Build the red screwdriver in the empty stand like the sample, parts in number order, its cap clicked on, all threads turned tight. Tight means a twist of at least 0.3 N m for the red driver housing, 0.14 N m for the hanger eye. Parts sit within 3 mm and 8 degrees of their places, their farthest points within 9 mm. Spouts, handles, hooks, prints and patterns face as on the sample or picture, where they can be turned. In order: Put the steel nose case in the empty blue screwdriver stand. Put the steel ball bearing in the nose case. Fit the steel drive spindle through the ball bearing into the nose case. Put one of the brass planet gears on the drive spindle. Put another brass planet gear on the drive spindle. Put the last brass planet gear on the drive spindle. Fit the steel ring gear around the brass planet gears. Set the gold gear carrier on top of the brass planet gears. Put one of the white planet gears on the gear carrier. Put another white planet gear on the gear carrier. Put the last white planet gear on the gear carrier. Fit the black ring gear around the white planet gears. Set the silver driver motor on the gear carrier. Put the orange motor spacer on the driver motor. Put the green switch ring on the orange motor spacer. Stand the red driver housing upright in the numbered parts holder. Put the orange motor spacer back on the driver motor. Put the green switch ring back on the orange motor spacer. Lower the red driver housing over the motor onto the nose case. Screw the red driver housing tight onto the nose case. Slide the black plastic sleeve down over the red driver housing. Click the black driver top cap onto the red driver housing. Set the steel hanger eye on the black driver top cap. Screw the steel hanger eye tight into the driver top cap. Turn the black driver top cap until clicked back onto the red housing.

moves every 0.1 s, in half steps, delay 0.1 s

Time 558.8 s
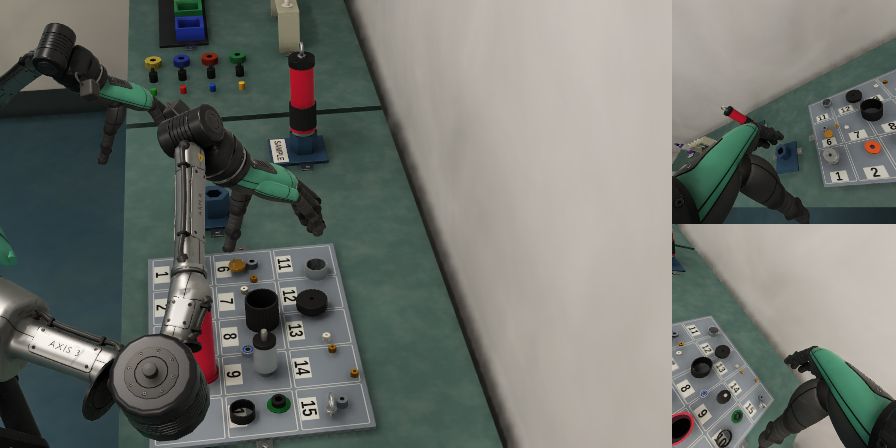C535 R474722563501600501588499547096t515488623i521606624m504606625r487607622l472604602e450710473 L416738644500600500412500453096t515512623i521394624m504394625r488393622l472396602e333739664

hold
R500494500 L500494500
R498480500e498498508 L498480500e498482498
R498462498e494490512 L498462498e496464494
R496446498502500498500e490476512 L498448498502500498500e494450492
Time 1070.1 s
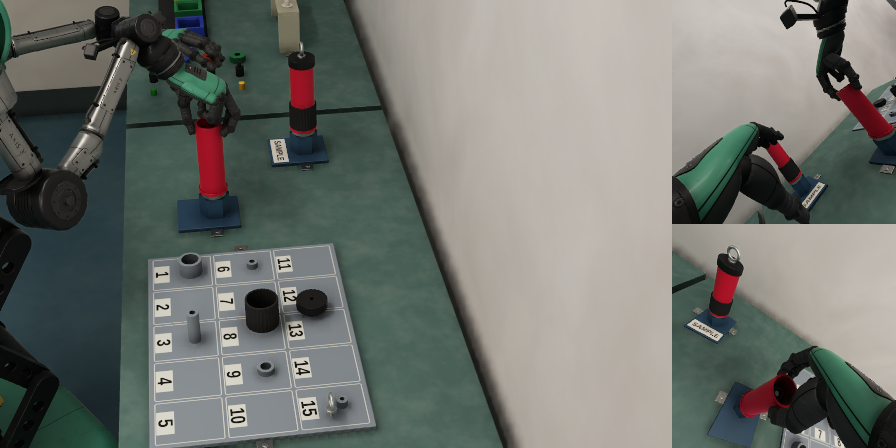C535 R441751685500600501600500493041t515518625i524574626m506574625r490541557l478542551e385743614 L428759745564571469436571530096t515512623i521394624m504394625r488393622l472396602e313734727

R500498504498582500500r499501499e452492610
R498500502496560500500e444490596
R496500502496536500500e456490568
R498500502498518500500
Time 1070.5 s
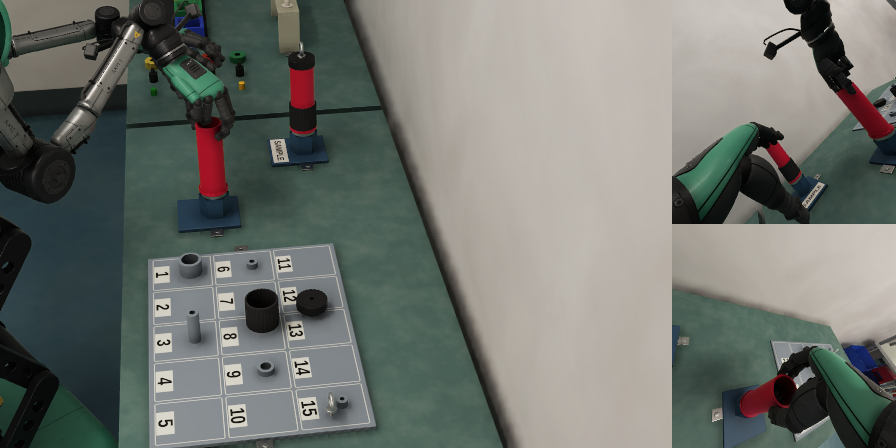C535 R441752685500600501583500444041t514518625i524573626m506574625r490542556l478542551e377742634 L428759745564571469436571530096t515512623i521394624m504394625r488393622l472396602e313734727

Rt503509499i499496499r500501500
hold
Rt503508499m500496499
Rt502506499i500497499
R500498502500494500500t501502500i500499500m500499500
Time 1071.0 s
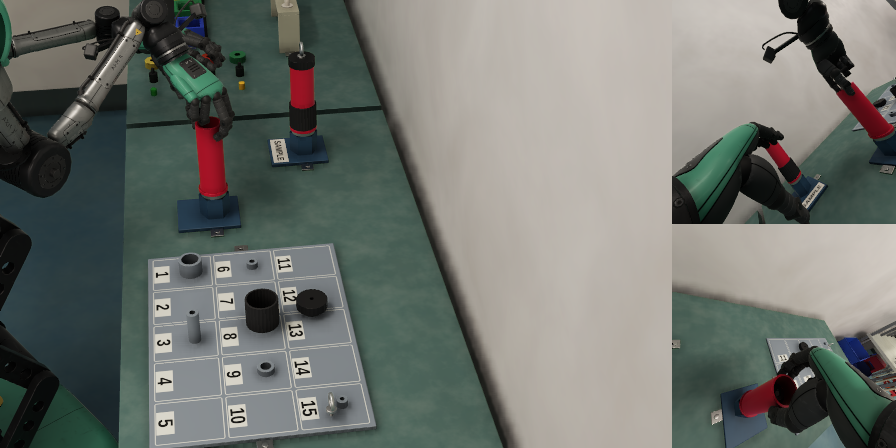C535 R441752685500600500580500440041t515518625i524574626m506574625r490543556l478542551e374741638 L428759745564571469436571530096t515512623i521394624m504394625r488393622l472396602e313734727

R500496500500486500500t500499500i500501500m500501500e509504484
R500496500500476500500t500499500m500501500e517506467
R500498500500464500500t500498500i500502500m500502500
R500500500500448500500t500498500i500502500m500502500
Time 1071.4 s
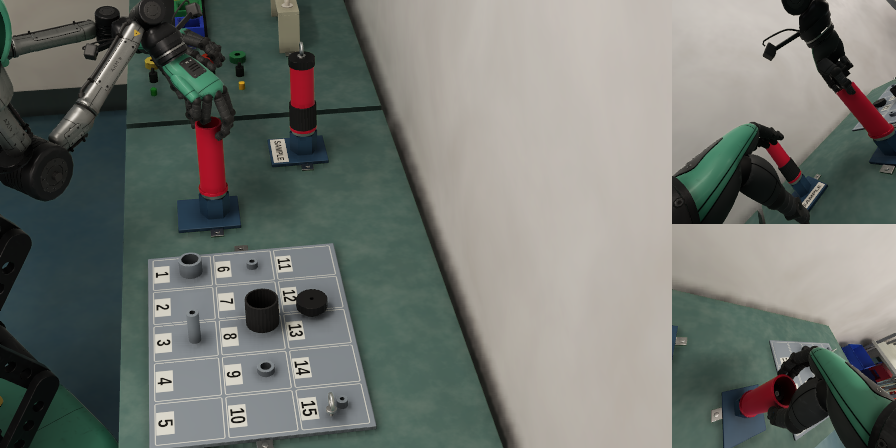C535 R441751685500600500585500448044t515517625i524575625m506576626r490543556l478542551e376742635 L428759745564571469436571530096t515512623i521394624m504394625r488393622l472396602e313734727

R498500500500432500500t500495500i500506500m500505500r500499501l500499501
R498500500500418500500t500497500r500499502l500498504e527510415
R500500500500406502500r500497504l500499503e554498390
R500500498500400502500i500501500r500499506l501498503
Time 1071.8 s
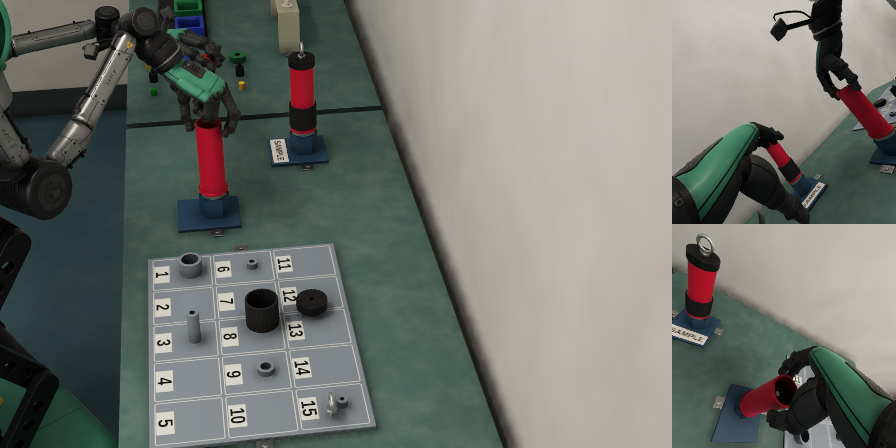C535 R441751685500600500600500491053t515513625i524580626m506580626r490542558l478540553e378744622 L428759745564570469436571530096t515512623i521394624m504394625r488393622l472396602e313734727

R500498498500398502500r500500504l501499504e548478398
R498500500502398502500r500500504
R498500500502400502500r500500502l500501503
R500500500502400502500r500500502l500500502
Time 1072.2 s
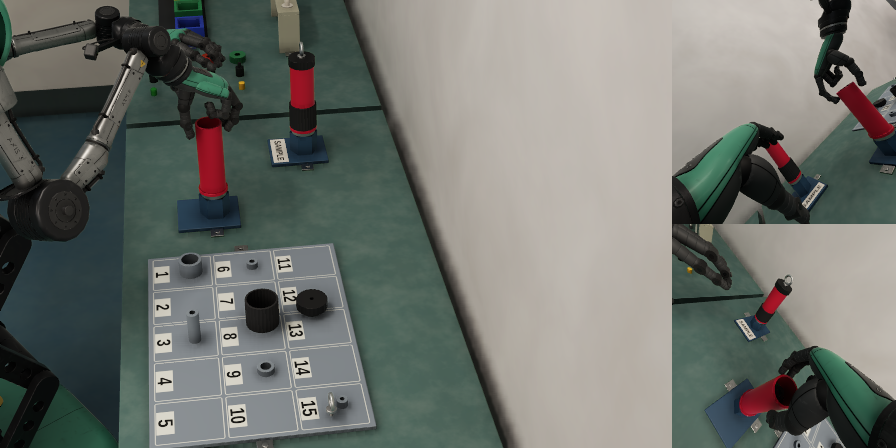C535 R441751685500600499581501558054t515512625i524581625m506581626r490541564l479539558e389740602 L428759745564571469436571530096t515512623i521394624m504394625r488393622l472396602e313734727

R500498498502400502500
R502498498502400502500
R504498498502400502500
R504500498502398502500e555468520
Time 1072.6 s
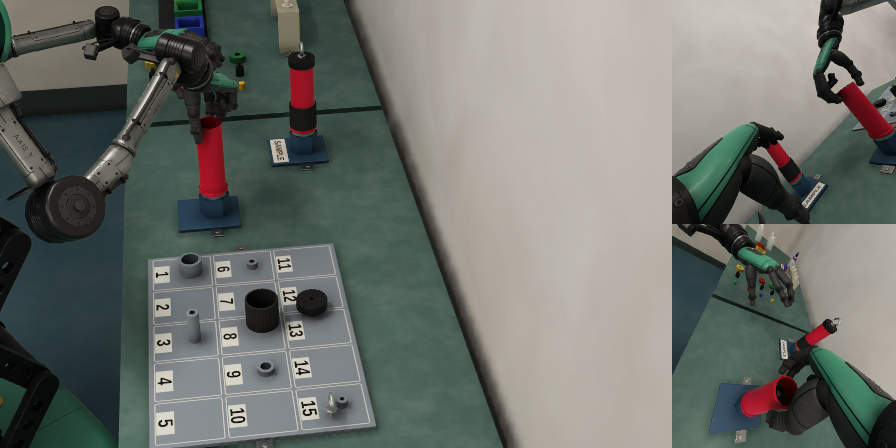C535 R440751685500600499524501597054t515512625i524581625m506581626r490541565l478539559e399733593 L428759745564571469436571530096t515512623i521394624m504394625r488393622l472396602e313734727

R502498498500400502500
R502498498500408502500
R502498498500420502500
R502500500500442502500
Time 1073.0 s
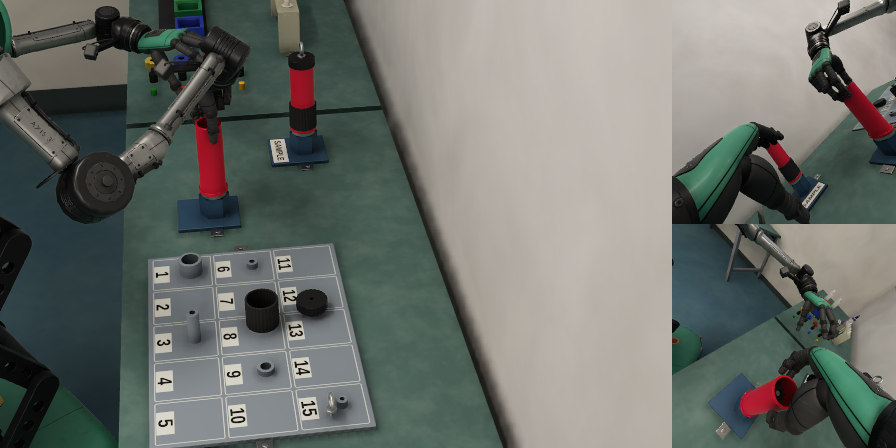C535 R441751685501600499456501590054t515512625i524581625m506581626r490541565l478539560e409727599 L428759745564571469436571530096t515512623i521394624m504394625r488393622l472396602e313734727

R500498500500464502500
R500498500500484500500
R498500500500494500500
R500500500
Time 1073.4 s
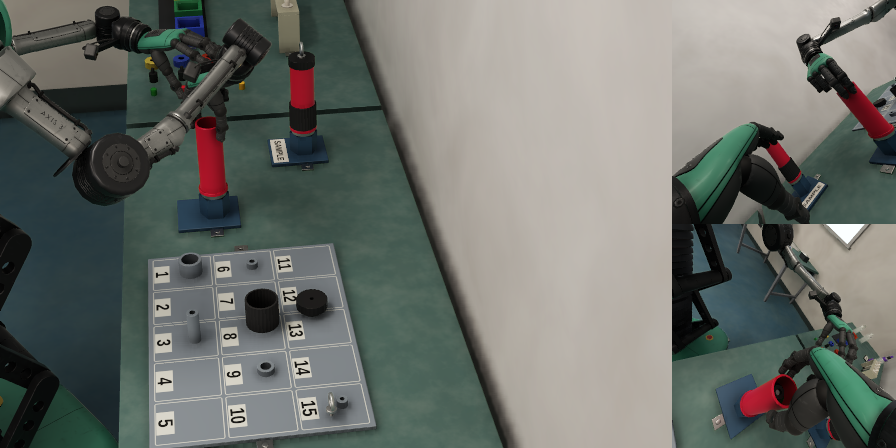C535 R441751685500600500431500573054t515512625i524581625m506581626r490541565l478539560e414724605 L428759745564571469436571530096t515512623i521394624m504394625r488393622l472396602e313734727

hold
hold
hold
R500500500500506500500t500505500i500495500m500494500
R500500500500512500500
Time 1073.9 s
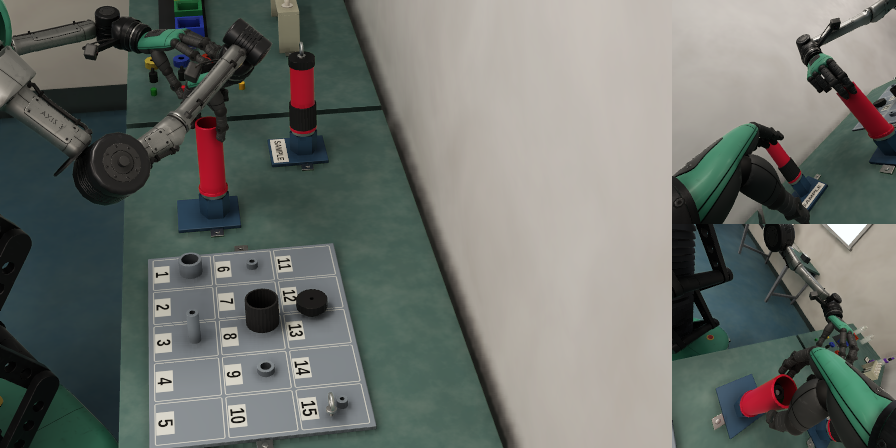C535 R441751685500600500431500572054t515512625i524581625m506581626r490541565l478539560e414724605 L428759745564571469436571530096t515512623i521394624m504394625r488393622l472396602e313734727

R498498500500520500500t500505500i500495500m500494500
R498498500500528500500t500504500i500495500m500496500
R500500500500542500500t500507499m500496499
R500500500500554500500t502523495i499490498m500489496r500500498l501501498
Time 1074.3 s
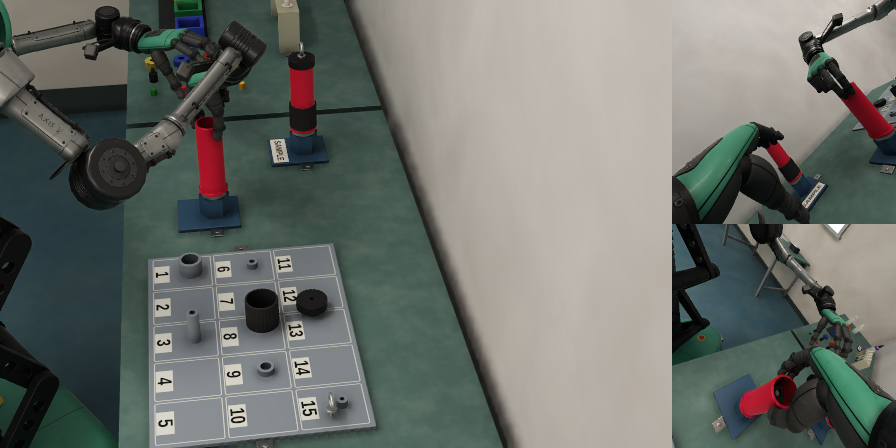C535 R441751685500600500441500581043t515516625i524575626m506575626r490541565l478539560e412725602 L428759745564571469436571530096t515512623i521394624m504394625r488393622l472396602e313734727

R498500500500574498500t504536489i498484496m499483494r500500497e461526461
R498500500500588498500t504530491i498486496m499485495r500500497l501501497
R498500502500596498500t504524493i498489497m500488496r500500497
R498500502500598498500t504519496i498492498m500491497r500500497l500500498e449530484
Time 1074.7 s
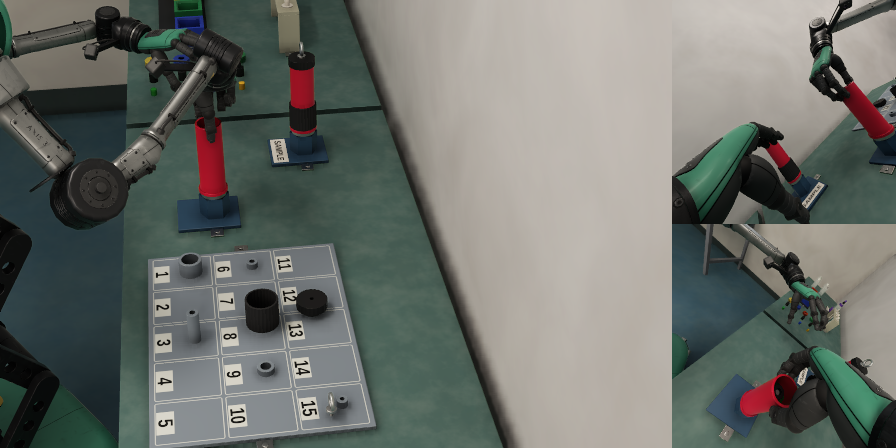C535 R441751685500600500486500599039t514519624i524573625m505573625r490541563l479540557e405729595 L428759745564571469436571530096t515512623i521394624m504394625r488393622l472396602e313734727

R498500502500600498500t503515497i499494499m500493498r500500497l500500498
R498500502500600500500t503513498i499495499m500494498l500500498
R498500502500600500500t502511499i499496500m501495499r500501497l500501498
R498500502500598498500t502510499l500501498
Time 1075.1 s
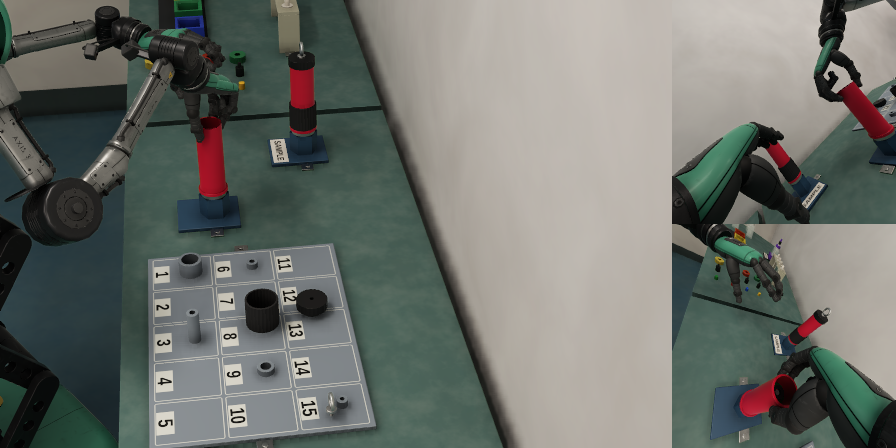C535 R441751685500600500553500585040t514519624i524573625m506574625r490541560l479540554e395735594 L428759745564571469436571530096t515512623i521394624m504394625r488393622l472396602e313734727

R500500502498592498500t503513498i499495499m500494498r500501498l500501498
R500500502498580500500t505513498r500501498l500501498
R500500500498560500500t507512498
R498500502498538500500t509512498r499501499
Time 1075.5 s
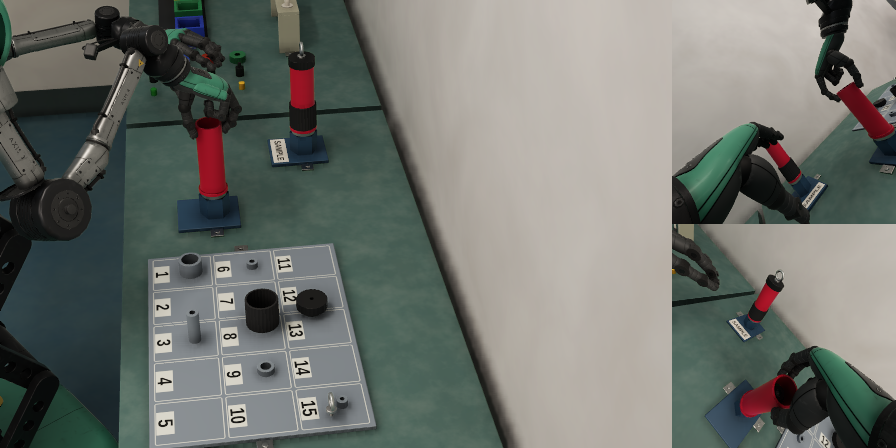C535 R441752685500600501593500537040t510518624i524573625m506574625r490542557l478541552e388741605 L428759745564571469436571530096t515512623i521394624m504394625r488393622l472396602e313734727

R498500504498518500500t510513498
Rt510515497i499493499m500492498
R498500502t506518497i499492499m500491498
hold
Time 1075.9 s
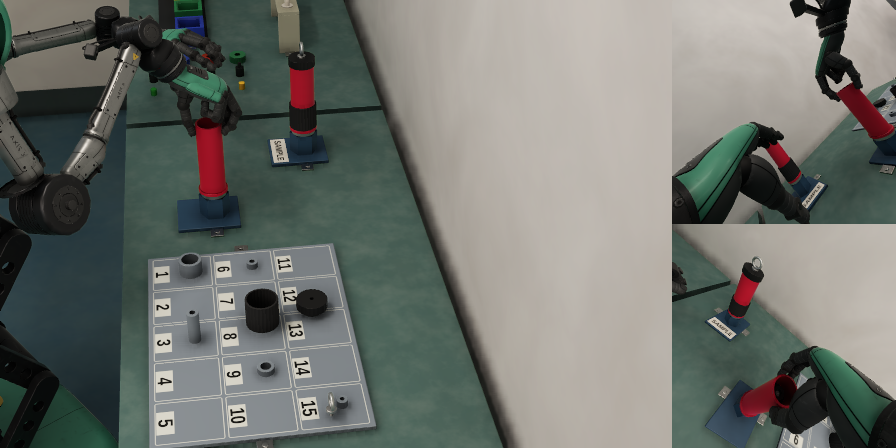C535 R441752685500600500598500520040t514518624i524573625m506574625r489543556l478542551e387742609 L428759745564571469436571530096t515512623i521394624m504394625r488393622l472396602e313734727

R498500502500508500500t506520496i499490498m500489497
R500500502498544500500t506519496
R500500502498576500500t506518497i498491499m500490498
R498500502500562500500t508517497i498492499
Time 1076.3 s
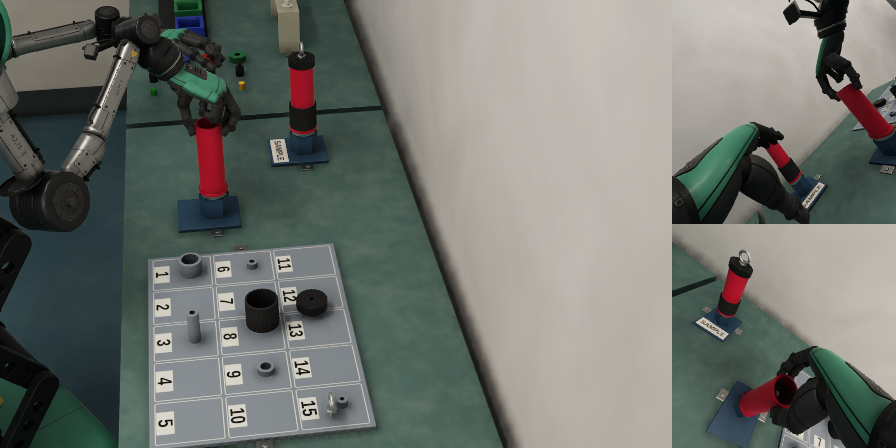C535 R441752685500600500600500502039t512519624i525572625m507574625r489543556l478542551e386742612 L428759745564571469436571530096t515512623i521394624m504394625r488393622l472396602e313734727

R498500500500528500500t510516498i498493499
Rt511513498i498494499m499491498
Rt510511499i498496499m499492498
Rt510514498i498494499m499491498
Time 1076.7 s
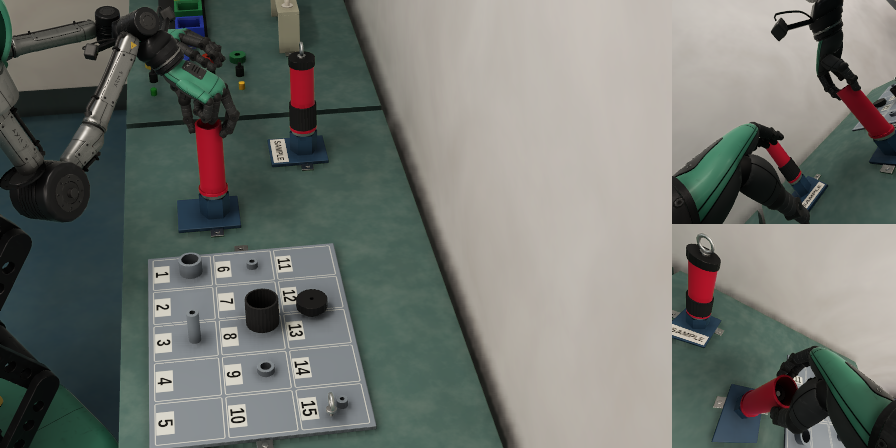C535 R441752685500600501599500483040t514518624i525572625m507575626r489543556l478542551e385742619 L428759745564571469436571530096t515512623i521394624m504394625r488393622l472396602e313734727

R500500498498504500500t504527493i498487497m499484495r500500502l501499501
R500500498498508500500t504542484i497479494m499476491
R500500498500518500500t504545481i497478493m499475490r500500501
R500500496500528500500t505546480i497476492m499473489r500501499l500501499
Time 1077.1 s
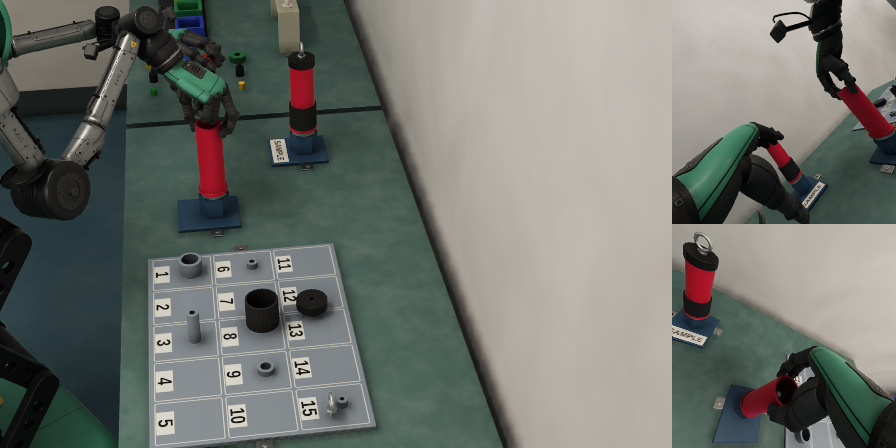C535 R441752686500600500598500480037t517521624i524571625m506574626r490542558l478541552e385742620 L428759745564571469436571530096t515512623i521394624m504394625r488393622l472396602e313734727

R500500496500536500500
R500500494498538500500i496478493m500472489e478498545
R498500492498526500500r500500499
Rt513547479
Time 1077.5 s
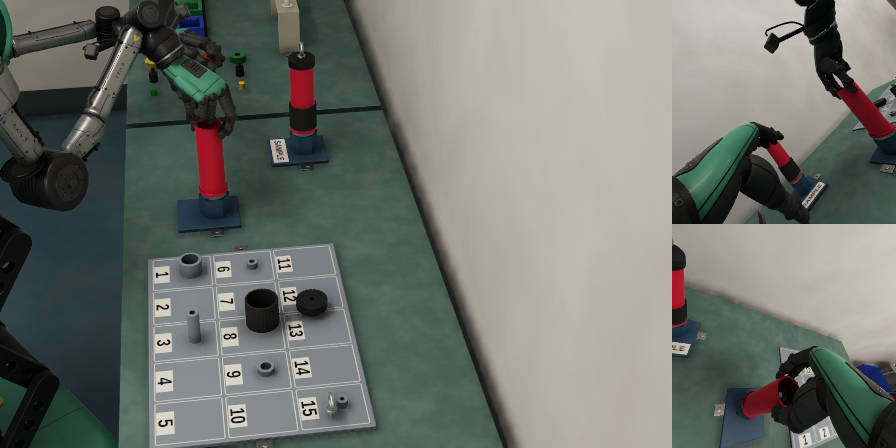C535 R441752686500600501592500460036t510521624i525569625m506575626r490543557l478542551e383742627 L428760746564571469436571530096t515512623i521394624m504394625r488393622l472396602e313734727

hold
hold
R498500492500514500500e483500521
R498500494500522500500t516547479m498471488e473498535
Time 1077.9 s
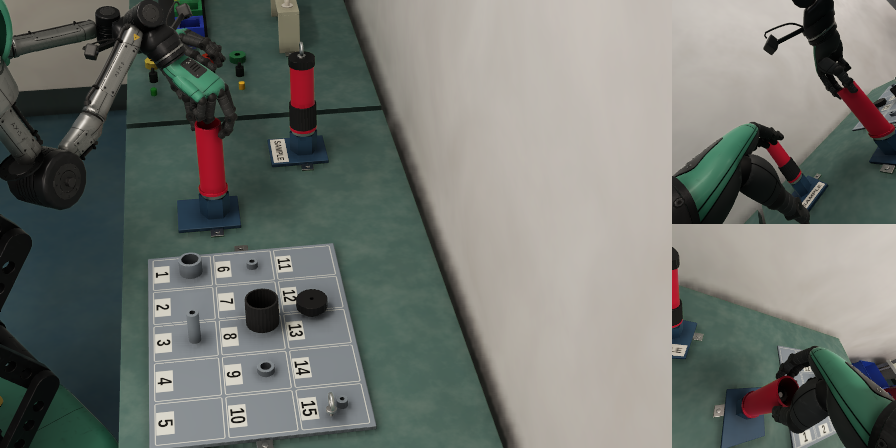C535 R441752686500600500591500459036t510521624i525569625m507575626r490543556l478542551e382742628 L428760745564571469436571530096t515512623i521394624m504394625r488393622l472396602e313734727

R498500496498526502500e472496541
R498500496498524502500e477494537
hold
R494500496500508500500t495520490i499489496m501474490
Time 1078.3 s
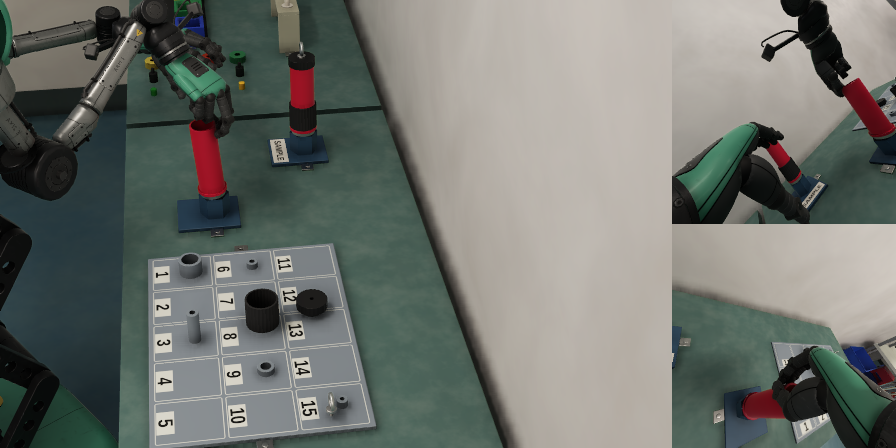C535 R442752686500600500584500446000t527551615i522556621m504565623r490543556l478542551e377741635 L428760745564571469436571530096t515512623i521394624m504394625r488393622l472396602e313734727

Rt494516492i499487496
Rt494517491i499485495m502479491
R486500499t495518489i498483493m503479491
R492500502t495519488i497481492m504479490
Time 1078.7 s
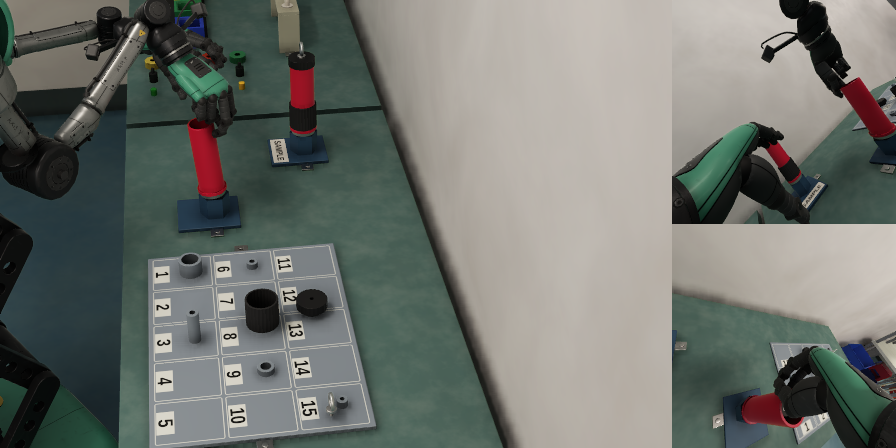C535 R443752686501600501583499445000t526553616i524558624m501559623r490543556l478542551e377741636 L428760745564571469436571530096t515512623i521394624m504394625r488393622l472396602e313734727

R500500508t495520488i495480492m501479490e512496506
R509500514t495520487i494479491m498479489e522492505
R513500518500500502500t496520487i497477491e524492505
R515500517t498521486i499476490e524490505
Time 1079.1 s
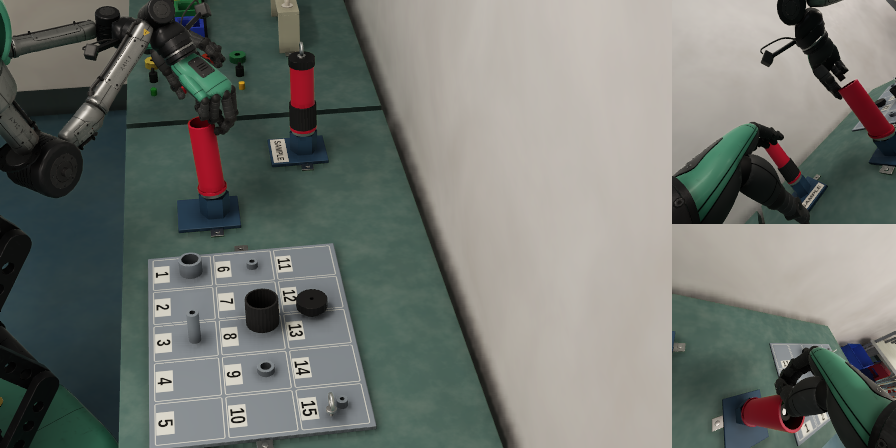C535 R445752686501600500583500444000t525554616i525559625m506552622r490543556l478542551e379740636 L428759745564571469436571530096t515512623i521394624m504394625r488393622l472396602e313734727

R515498517t497522486m499485492e524490505
R510490512500494500500e522492499
R506490504t499522485i497474488m500494497e514496497
Rt499522485i497473488m500498500
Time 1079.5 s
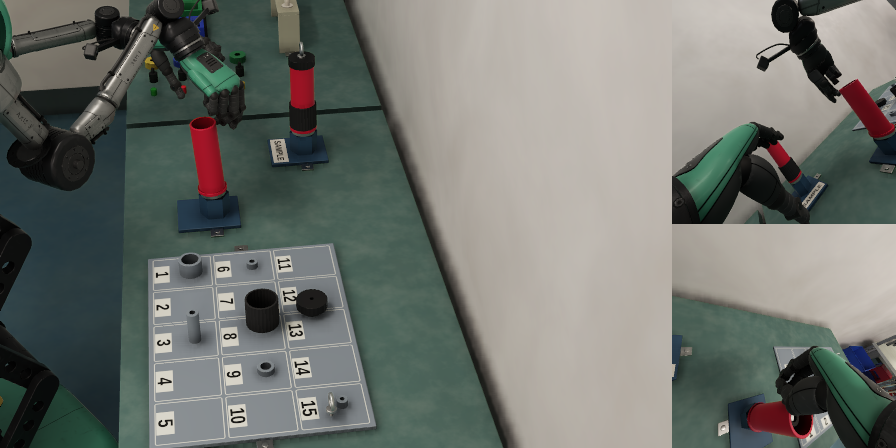C535 R448751690500600500584500446000t522555617i521560626m505537614r490543556l478542551e384738637 L428759745564571469436571530096t515512623i521394624m504394625r488393622l472396602e313734727

hold
R500498500i495473488
R500500500t497516490i494477491m500502502r500501498l500501498
R504498502t496509494i495482494m500505504
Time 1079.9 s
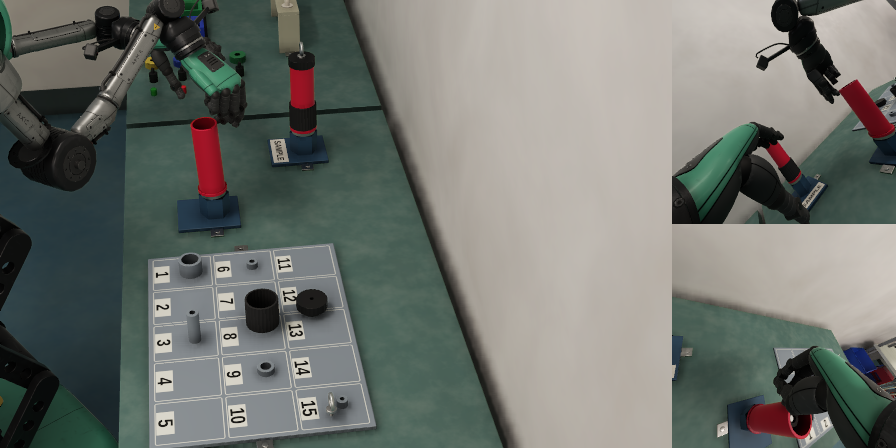C535 R448751689500600500584500446000t523554617i525559626m505536615r490543556l478542551e385738637 L428759745564571469436571530096t515512623i521394624m504394625r488393622l472396602e313734727

R510498506t494502498i495486496m501507505r500501498
R512492506500496500500t498493502i496495499m501509506r500501498l500501498
R508486504500490500500t499486505i500499501m501512507l500501499
R502478500500484500500t498486505r500500501l501499502
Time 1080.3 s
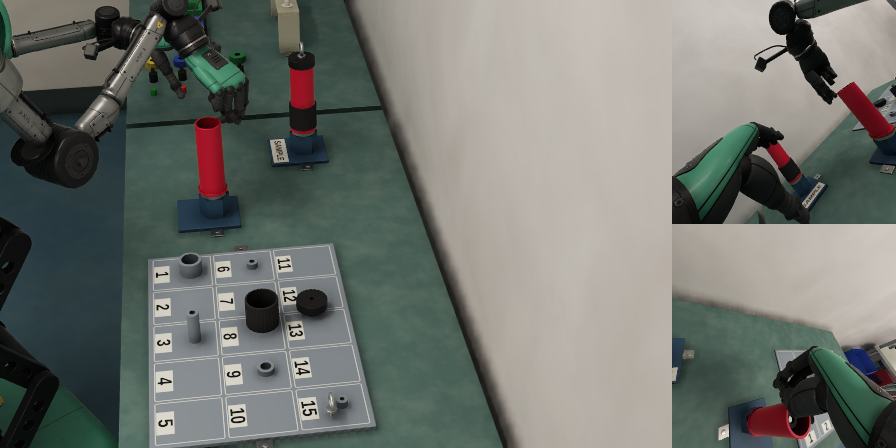C535 R450750690500600500585500448000t517553617i525555626m505539618r490544553l477544548e386737638 L428759745564571469436571530096t515512623i521394624m504394625r488393622l472396602e313734727

R500476500500484500500r500499504l501498504
R500478500500484500500m500507503r500498505l501498505
R500478500500484500500r500498504l501498504
R500480500500486500500
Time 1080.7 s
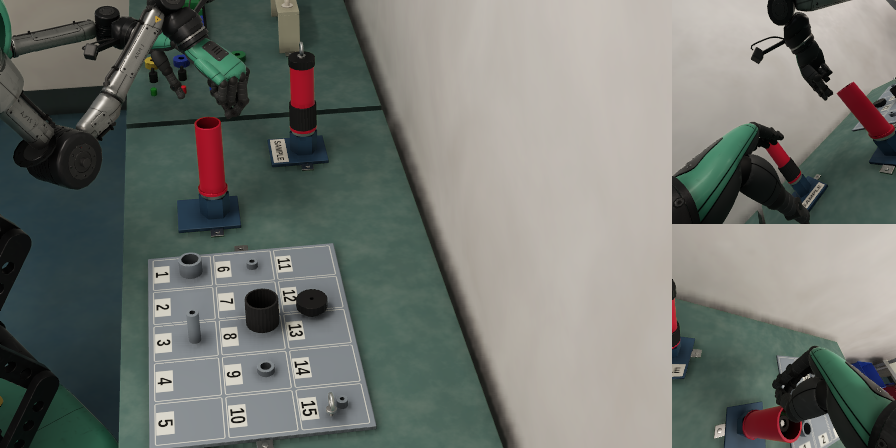C535 R450745690500600500591500458000t516542621i525554627m506549624r490542558l478541553e388737636 L428759745564571469436571530096t515512623i521394624m504394625r488393622l472396602e313734727

R500482500500488500500t500509496i498494497m500496498r500500502l501499502
R500488500500492500500t499494501i500498499m500500501r500499507l500499506
Rt499494502
hold
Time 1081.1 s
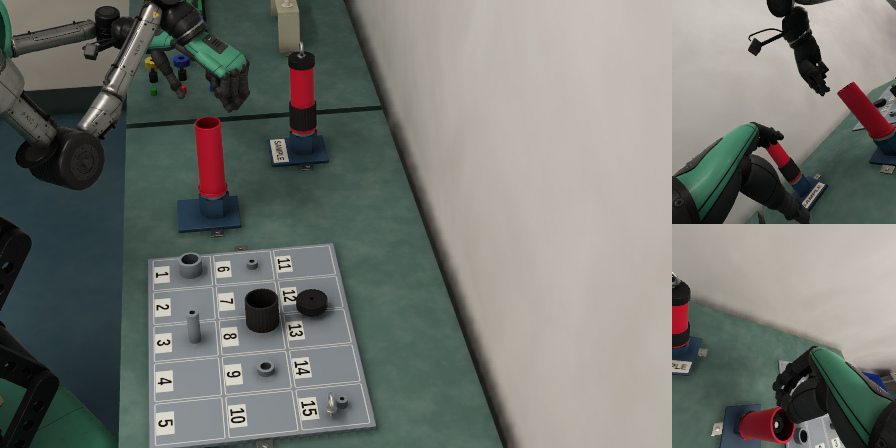C535 R450742690500600500594500465000t515539621i524551625m506550624r490541564l479539558e389737636 L428759745564571469436571530096t515512623i521394624m504394625r488393622l472396602e313734727

Ri500500501
Rt500500501i500499500m501500500
hold
Rt501502501
Rt501503500
Rt501504501i499500500
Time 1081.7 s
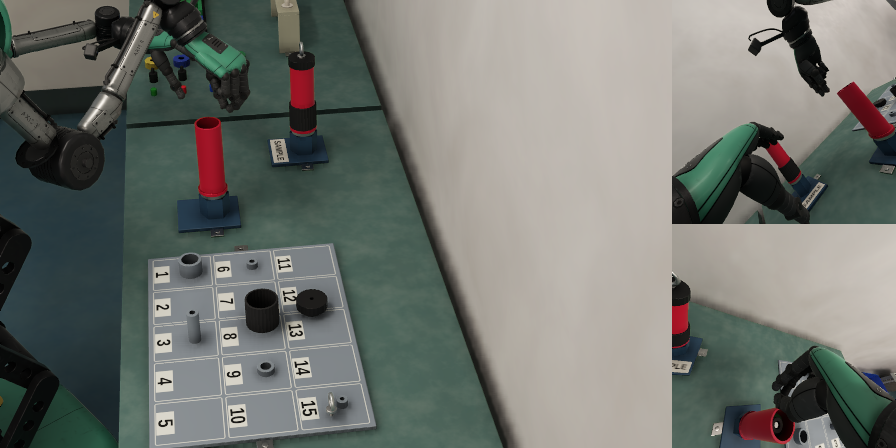C535 R451742690500600500594500465000t514537624i524551626m506550625r490540566l478539560e389737635 L428759745564571469436571530096t515512623i521394624m504394625r488393622l472396602e313734727

Rt500504501
Rt500504500
Rt501509497i499495498m499496498
R498498498500494500500t501503498i500500499m500500499
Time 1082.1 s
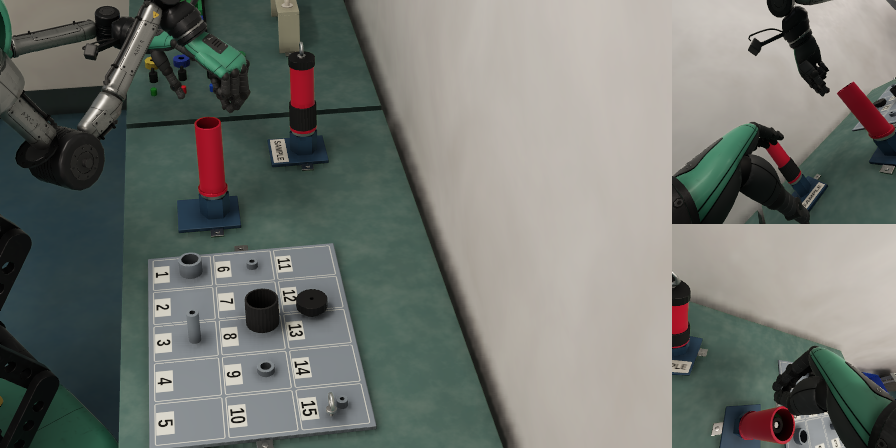C535 R451742690500600500594500465000t515541625i523551626m506551625r490540566l478539560e389737635 L428759745564571469436571530096t515512623i521394624m504394625r488393622l472396602e313734727

R494500496500488500500t500487500i502517502m500515501
R490500494500480500500t500473501i501527501m500523501
R488502494500474500500t500472501i501527500m500525501
R486500495500470500500i499517499m500519500
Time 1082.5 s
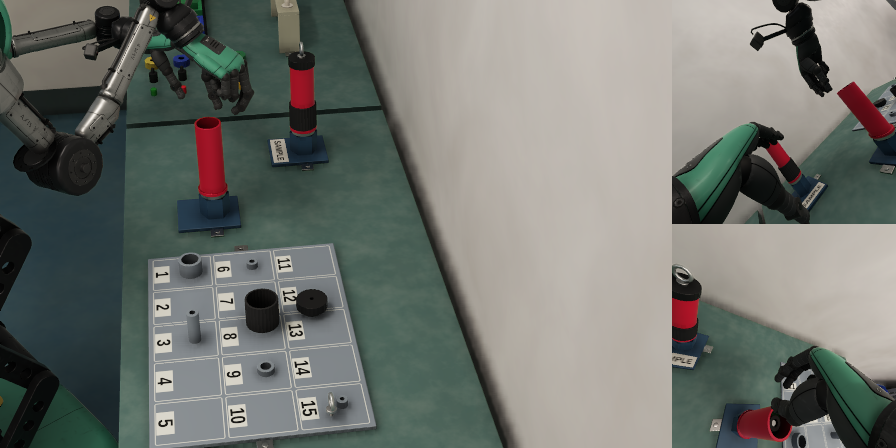C535 R449742690500600500597500475031t515523625i525571627m506569626r490540566l478539560e388738633 L428759745564571469436571530096t515512623i521394624m504394625r488393622l472396602e313734727

R486500493500470500500t500492499i499508499
R486500493502470500500
R488502492502470500500e506506458
R486502493500470500500e510502456
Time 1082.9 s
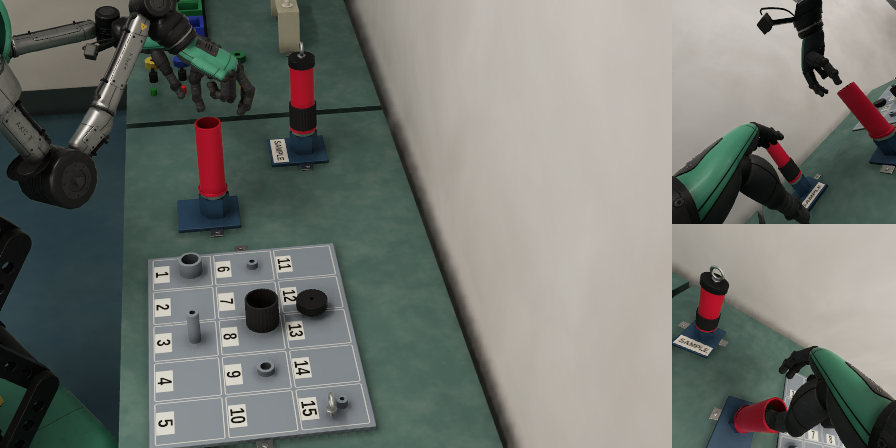C535 R446742688501600500600500496057t515511624i524583626m506583626r490540566l478539560e387740627 L428759745564571469436571530096t515512623i521394624m504394625r488393622l472396602e313734727

R486500493500470502500e507502462
R486500493500470502500
R486502493500470500500
R486502493500470500500
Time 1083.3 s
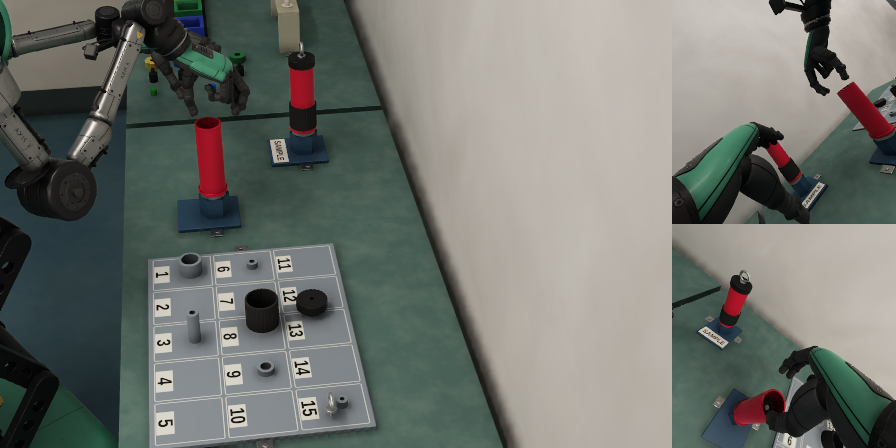C535 R444743687500600500598500517057t515511624i524583626m506583626r490540566l478539560e388741619 L428759745564571469436571530096t515512623i521394624m504394625r488393622l472396602e313734727

R488500492500470500500
R490500494500476500500
R492500496500482500500
R496500498500490502500
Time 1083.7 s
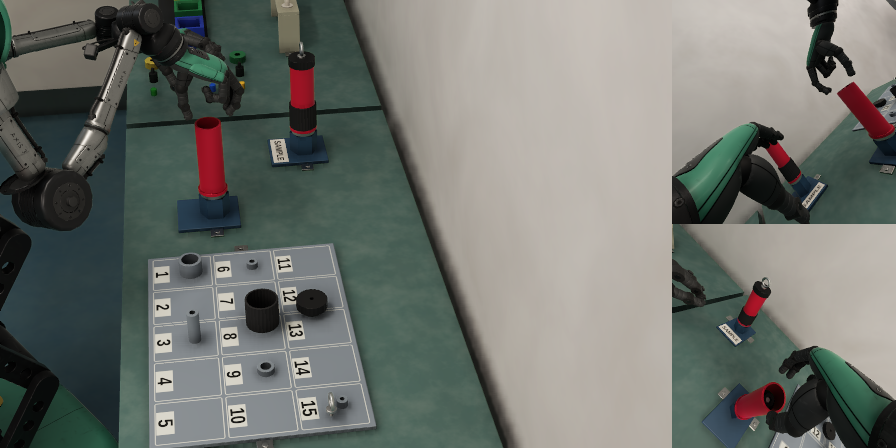C535 R441743686501600500593500536057t515511624i524583626m506583626r490540566l478539560e387742613 L428759745564571469436571530096t515512623i521394624m504394625r488393622l472396602e313734727

R498500498
hold
hold
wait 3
R500516500
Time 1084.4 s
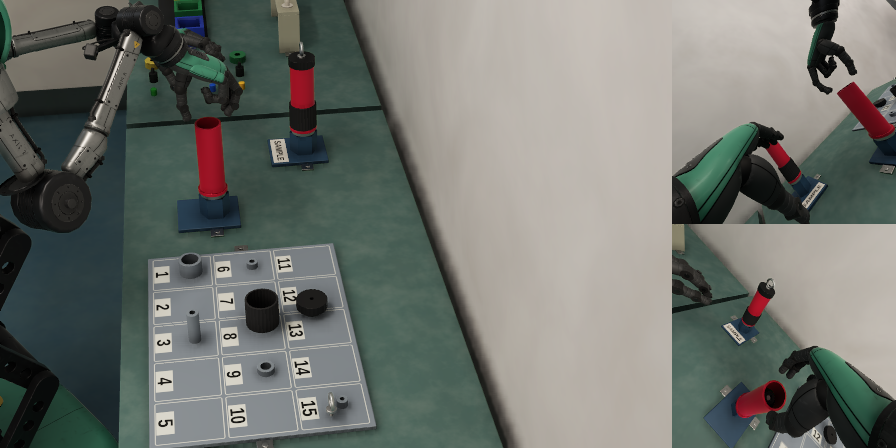C535 R441743685500600500592500538057t515511624i524583626m506583626r490540566l478539560e387742611 L428759745564571469436571530096t515512623i521394624m504394625r488393622l472396602e313734727

R500532500
R500540500500498498500
R498536500
R498524498
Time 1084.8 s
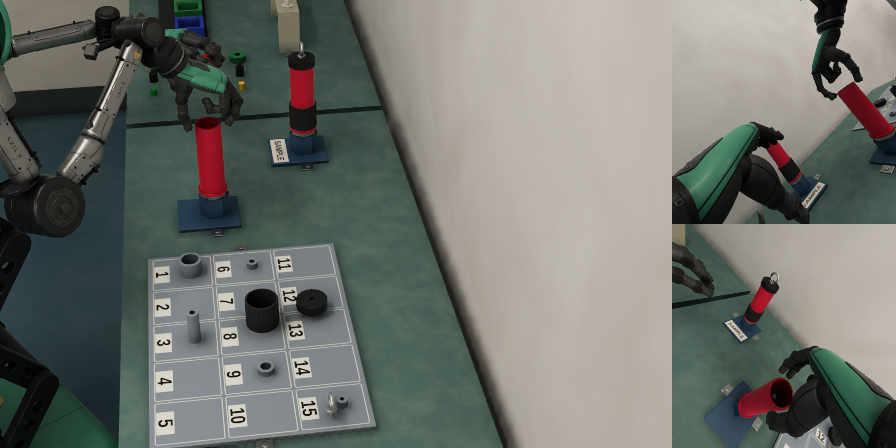C535 R441749685500600500592500539057t515511624i524583626m506583626r490540566l478539560e385742609 L428759745564571469436571530096t515512623i521394624m504394625r488393622l472396602e313734727

hold
hold
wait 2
Rt500504501i500497500m500497500
Rt500506501i500495500m500495500
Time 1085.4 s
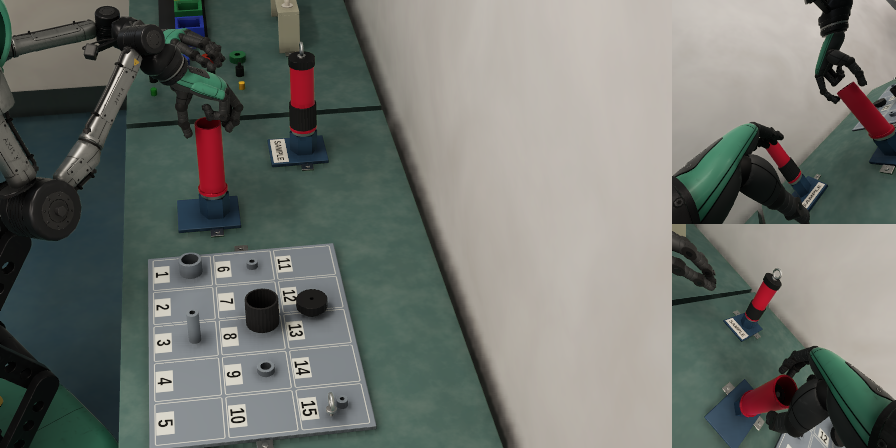C535 R441751685501600500592500539057t515511624i524583626m506583626r490540566l478539560e384743608 L428759745564571469436571530096t515512623i521394624m504394625r488393622l472396602e313734727

Rt500505500i500495500m500494500
R500500500t500504500i500495500m500494500
Rt500504500i500494500m500494500
Rt500499500i500494500m500494500
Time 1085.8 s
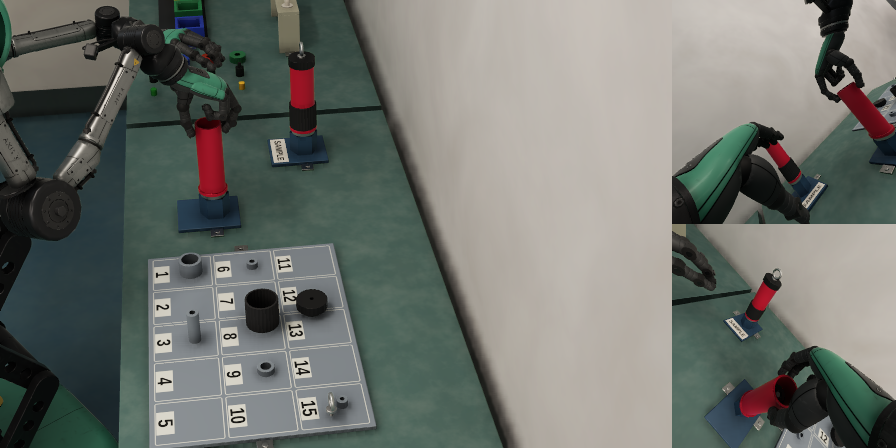C535 R441751685501600500592500539044t515517625i524576626m506576626r490540566l478539560e384743608 L428759745564571469436571530096t515512623i521394624m504394625r488393622l472396602e313734727

Ri500494500m500499500
R500500500t501511498i499496499m500495498l501500499
Rt502531492i498489497m499487495r500500497l501500498
Rt504544484i498481494m499480492l501500497
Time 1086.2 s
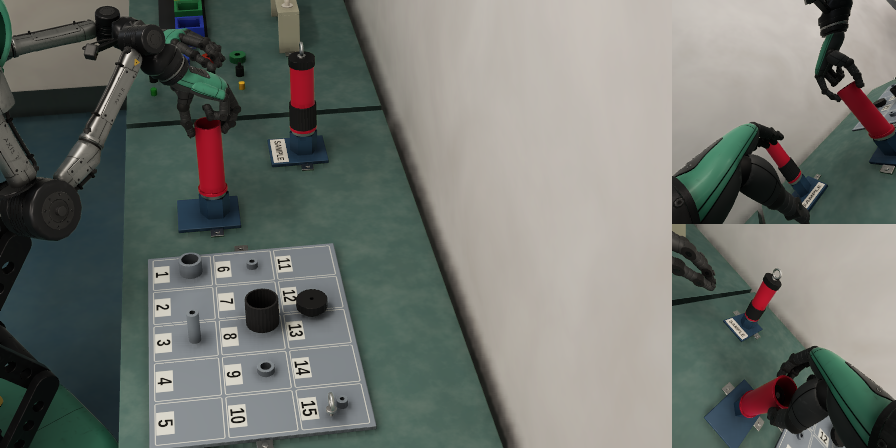C535 R441752685501600500592500539041t515517624i524573626m506574626r490540566l479539559e384743608 L428759745564571469436571530096t515512623i521394624m504394625r488393622l472396602e313734727

Rt503535489i498484496m500483494r500500497
Rm500483494r500500497l500500498
Rr500500497l500500498
R500498500500502500500r500500497l500500498
